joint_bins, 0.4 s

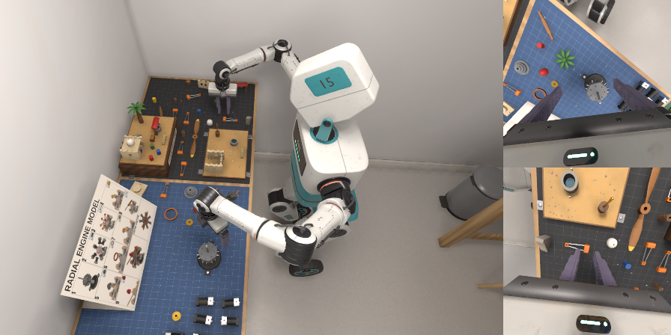R joints 95 77 -94 104 -88 90 -56, 414 -420 73, 0 1 -100, 99 -14 0, 33. L joints 133 38 -132 95 -58 76 -104, 481 240 168, 0 0 -100, -59 81 0, 128. Torso joints 299. Base. Camera 426 680 1314, -8 -52 -85, -100 9 4

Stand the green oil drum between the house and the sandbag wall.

131 123 117 65 130 122 70 66 129 128 128 128 128 129 128 255 127 128 128 128
